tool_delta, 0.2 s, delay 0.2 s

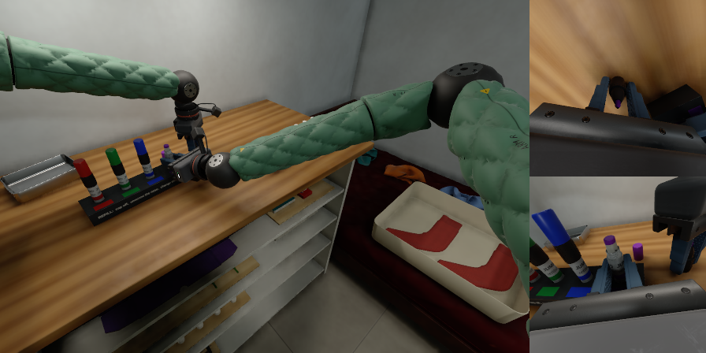R -271 379 593, -84 18 52, 52 0 85, 20. L -228 418 701, 0 100 0, -6 0 -100, 30. Base. Camera 436, 0 60 80, 100 0 0

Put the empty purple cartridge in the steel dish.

R500500500500500500480 L499500497500500500506 B500500500
